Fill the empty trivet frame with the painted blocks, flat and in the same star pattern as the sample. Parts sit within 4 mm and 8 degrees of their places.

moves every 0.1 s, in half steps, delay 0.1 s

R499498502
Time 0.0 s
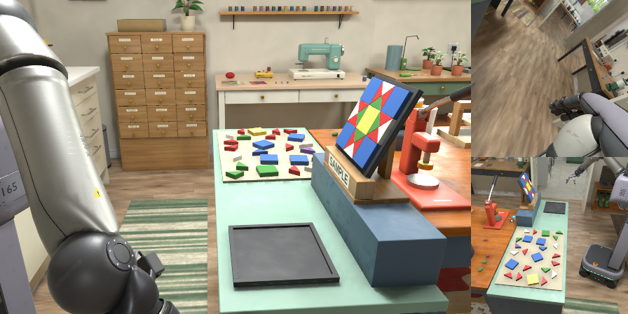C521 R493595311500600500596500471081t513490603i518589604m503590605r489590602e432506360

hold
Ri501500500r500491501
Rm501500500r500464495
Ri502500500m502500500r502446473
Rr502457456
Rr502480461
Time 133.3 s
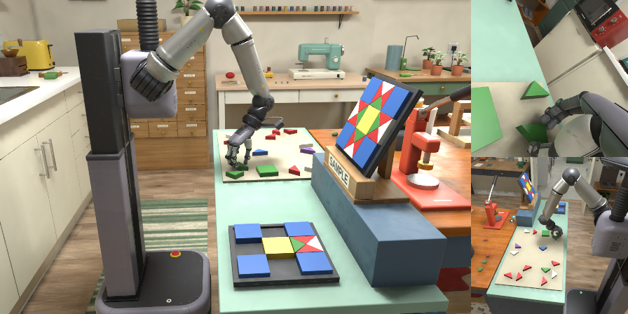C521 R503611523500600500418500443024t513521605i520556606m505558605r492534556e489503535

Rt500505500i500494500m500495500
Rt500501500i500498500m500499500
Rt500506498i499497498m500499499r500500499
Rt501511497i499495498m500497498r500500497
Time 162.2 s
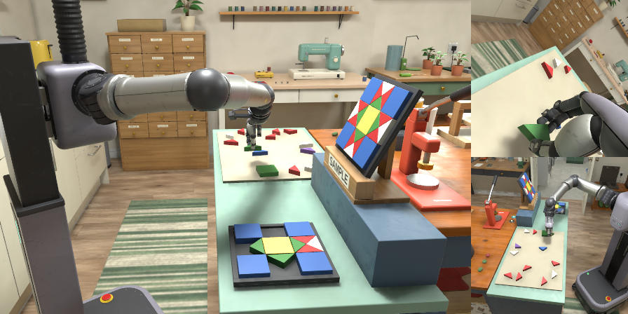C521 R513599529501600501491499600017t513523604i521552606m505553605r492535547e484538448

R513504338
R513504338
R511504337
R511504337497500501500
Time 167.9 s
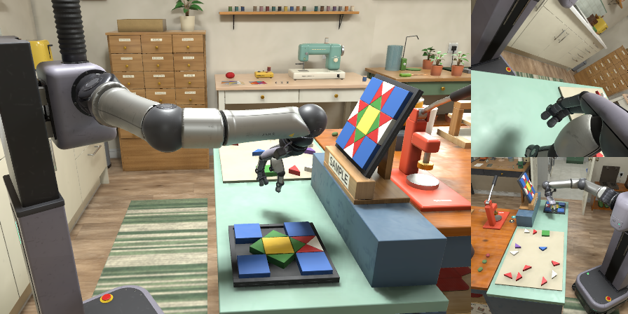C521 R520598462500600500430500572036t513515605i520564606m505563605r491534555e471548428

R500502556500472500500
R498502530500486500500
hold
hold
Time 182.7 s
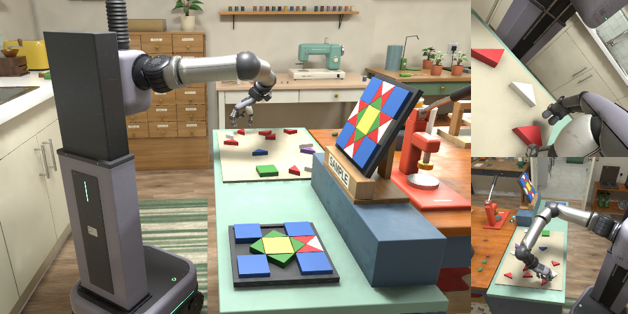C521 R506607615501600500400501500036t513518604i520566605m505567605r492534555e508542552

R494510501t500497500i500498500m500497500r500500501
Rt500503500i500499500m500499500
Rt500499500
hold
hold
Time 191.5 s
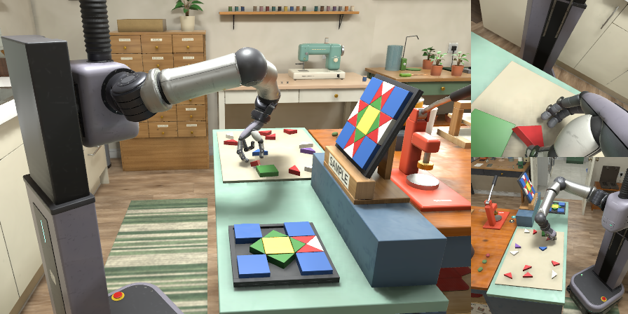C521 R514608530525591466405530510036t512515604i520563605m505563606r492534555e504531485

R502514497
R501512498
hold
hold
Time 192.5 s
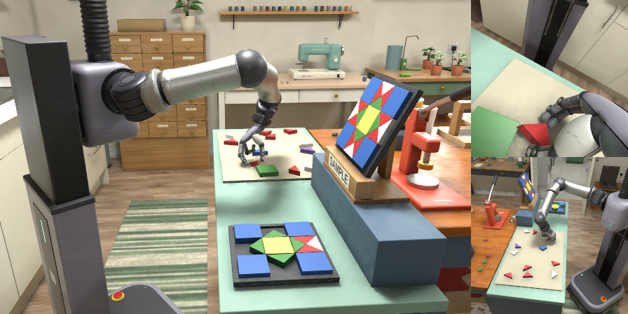C521 R514611529525590465405530510028t513518605i520560605m506559606r492534555e504532485

Rt500504500i500494500m500494500
R497500501t500504500i500494500m500494500
Rt500504500i500494500m500494500
Rt500501500i500498500m500498500
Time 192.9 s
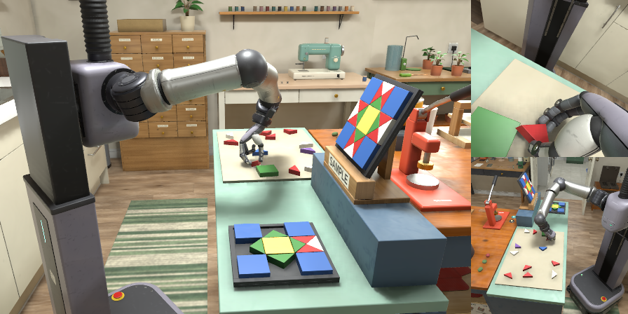C521 R514610529525590465405530509020t513521605i520554606m506553606r492534555e504532485

R499502502t500506499i499498499m500498499
Rt501511497i499496498m499496497r500500498
Rt501513496i499495498m499495497
R499496502t501512497r500500497
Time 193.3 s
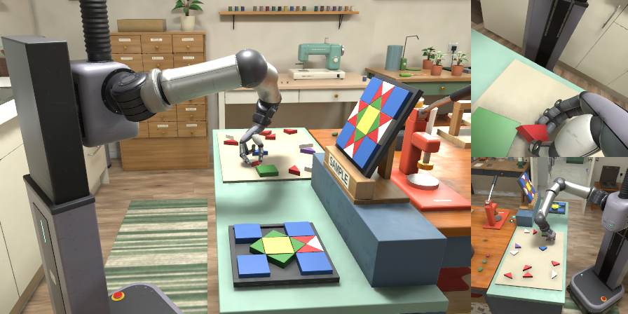C521 R514610529525590465405530509018t513523604i520553605m505552605r492534554e504532485

R499486502t501512497i499493498m500494498
R494470505502498501500r500500498
R489454512505496503500r500500498e497494469
R480444522511490508500
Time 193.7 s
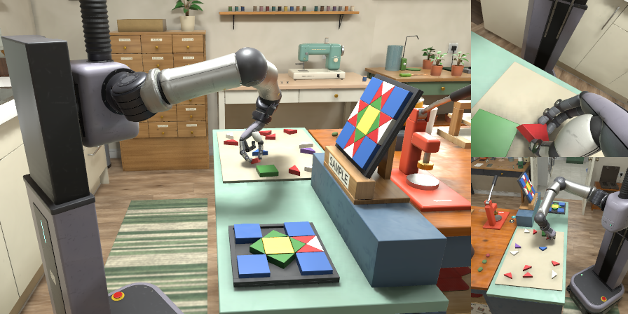C521 R514607529525591466405529509017t513523604i521553605m505552605r492534552e504531485

R468444536517486514500r500500498
R455456551524478522500
R442474567531472529500r500501498
R439490570533470533500
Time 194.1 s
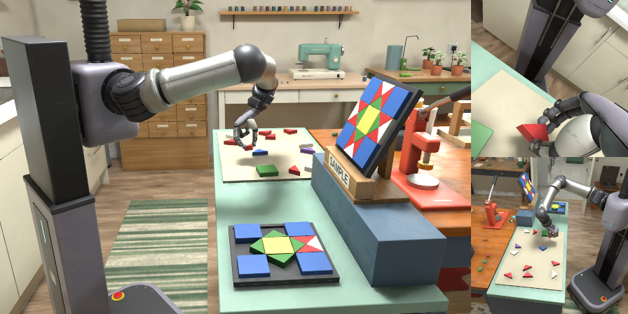C521 R508598536519596478402520502017t513523604i521553605m505552605r492534550e503529483

R442498567530472531500
R453502553523478526500t500511497r500501498
R465502539516484519500
R480502525511490512500
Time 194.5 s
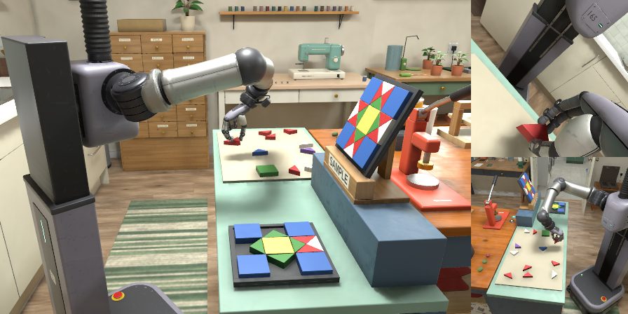C521 R499598547504600496401503489017t513523604i521553605m505552605r492535548e504531488

hold
hold
hold
hold
B498497497
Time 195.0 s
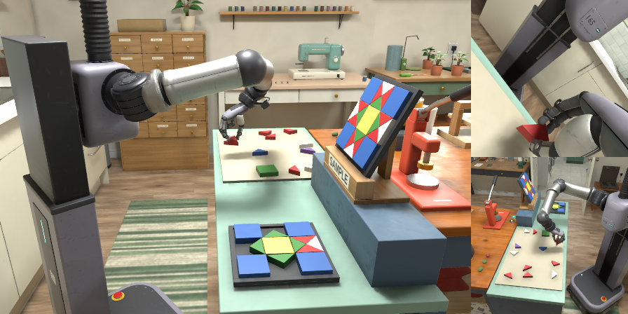C521 R497598549500600500401500486017t512523604i521553605m505552605r492536547e504533490

B493488490
B485474480
B478462471
B473455465
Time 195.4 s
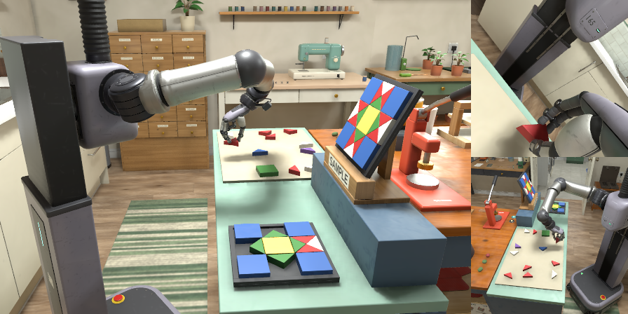C521 R498598541500600499401500489017t512523604i521553605m505552605r492536547e505533480

B471452462
B472452463
B475457467
B480466474
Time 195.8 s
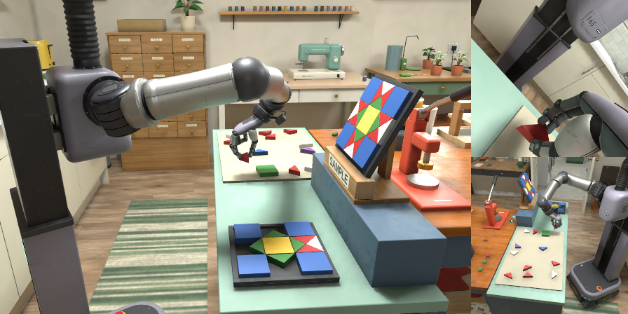C521 R507598500500600500400500501017t512523604i521553605m505552605r492536547e505533438

B487479483
B495490492
B499490493
B499478486
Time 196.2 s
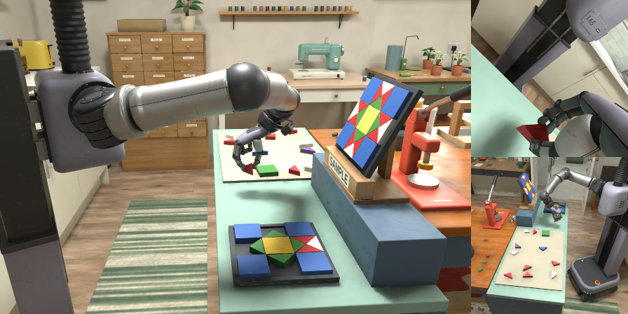C521 R508597486500600500400500505017t512523604i521553605m505552605r492536547e504533428

B497463476
B495452469
B494445464
B493443463
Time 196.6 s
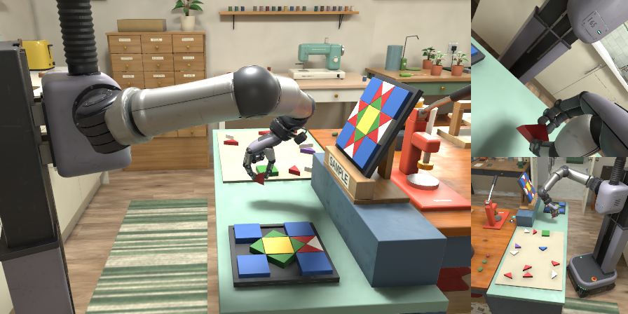C521 R516599469500600499401500512017t512523604i521553605m505552605r492536547e507533406

B494446465
B495454469
B496465477
B498480487
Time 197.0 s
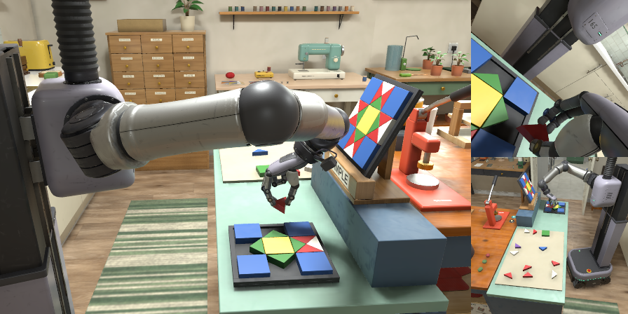C521 R524598433500600500402500522017t512523604i521553605m505552605r492536547e509533373

hold
hold
hold
hold
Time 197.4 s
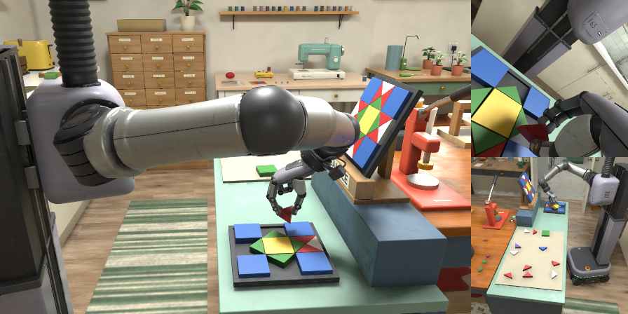C521 R525598427500600500403500524017t512523604i521553605m505552605r492536547e509533367

hold
hold
hold
R497498505500494500500
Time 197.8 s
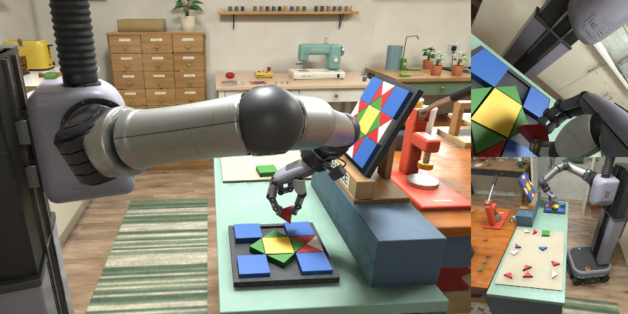C521 R526598426500600500403500524017t512523604i521553605m505552605r492536547e509533366

R493500507500488500500
R488508514500476500500t502512497i498493498r500501500
R485516521500466500500
R484530523500462500500
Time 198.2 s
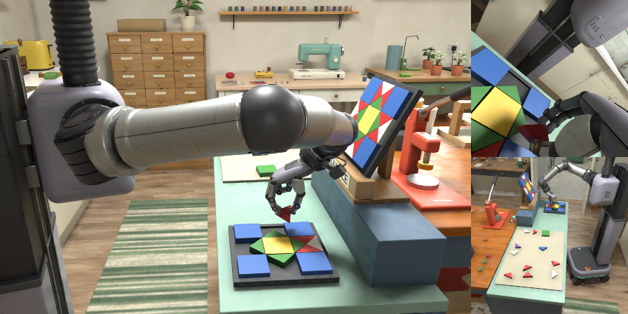C521 R525599427500600500402500518017t512523604i520553605m505552605r492536547e510533368

R485540521500464500500
R488538514500476500500
R492528509500486500500
R495514504
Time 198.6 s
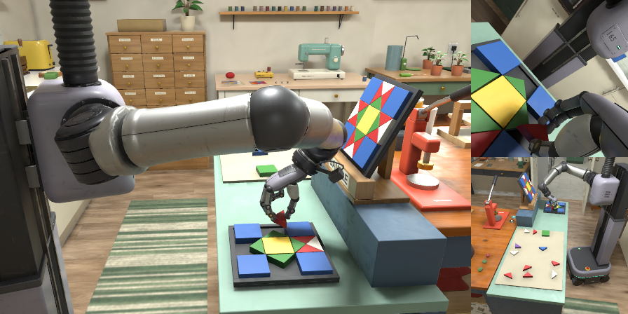C521 R523605431500600500400500498017t513523604i520553605m505552605r492537547e512535375

hold
R499502502
hold
hold
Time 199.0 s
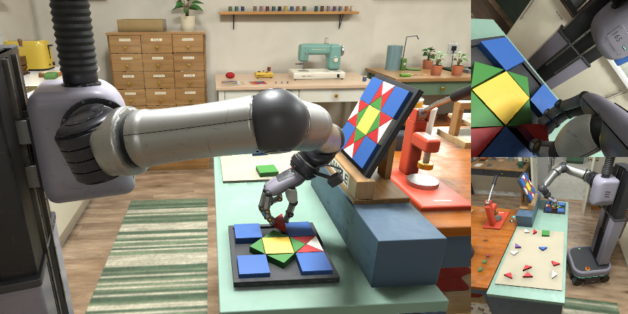C521 R522607431500600500400500495017t513523604i520553605m505552605r492537547e512536376

Rt500512497
hold
R497498501
R497496501
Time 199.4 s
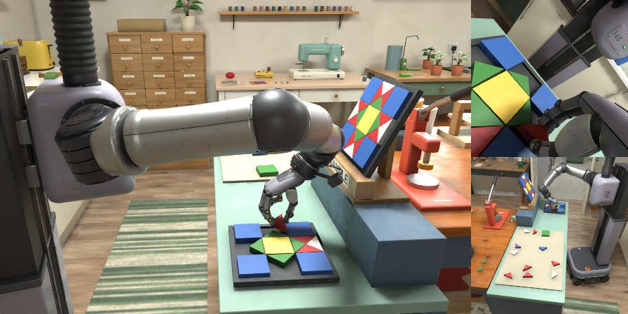C521 R522607431500600500400500495017t512523604i520553605m505552605r492537547e512536376

hold
R497496501
hold
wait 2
R498500499498498499500
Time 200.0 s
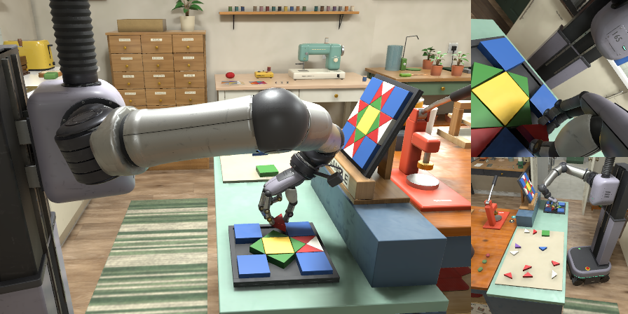C521 R522606431500600500400500495017t512523604i520553605m505552605r492537547e512536376

R499500497
R501502496500496500500
R501502496
R501506496500498500500
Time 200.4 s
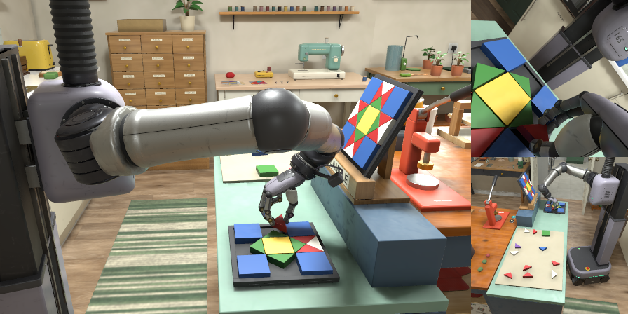C521 R523607430500600500400500494017t512523604i520553605m505552605r492537547e512536376

R499510497
R499510497
R501508496
hold
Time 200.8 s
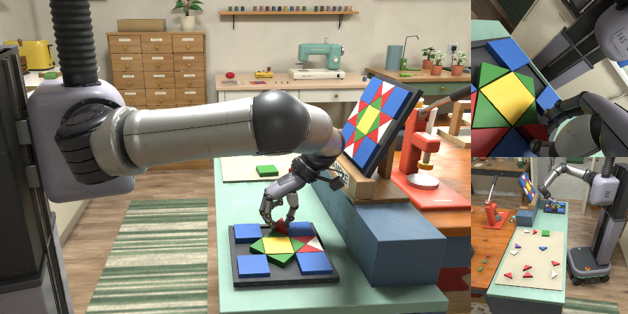C521 R523608429500600500400500493017t512523604i520553605m505552605r492537547e513537376

hold
hold
hold
Rt500506499i499496499m500497499
Rt500499500i500499500m500499500
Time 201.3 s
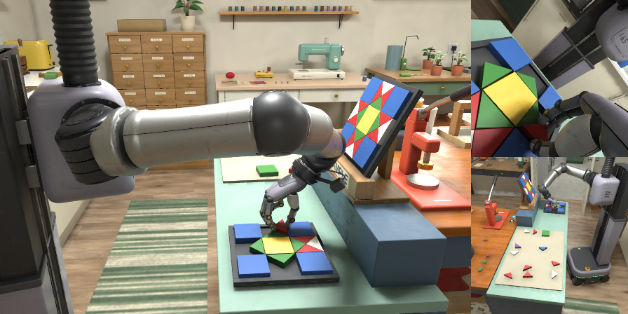C521 R523609429500600500400500493017t512523604i520553605m505552605r492537547e513537375

Rt500499500i500502500m500502500
Rt500498500i500503500m500503500
Rt500497500i500504500m500504500
Rt500493500i500508500m500510500r500499502
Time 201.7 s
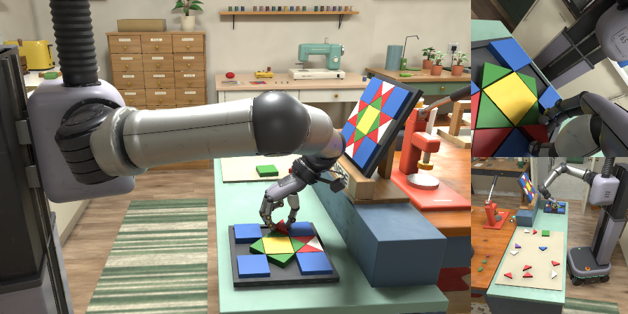C521 R523609429500600500400500493023t512520605i520556605m505555605r492537547e513537375

Rt500495500m500508500r500499504
Rt500498500r500499504
Rr500499505
Rr500499504
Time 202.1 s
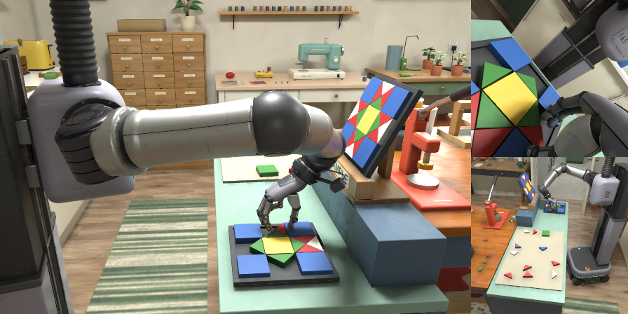C521 R523609429500600500400500493035t512515605i520563605m505563606r492535551e513537375

Rr500499504
hold
R499492502
R499484502
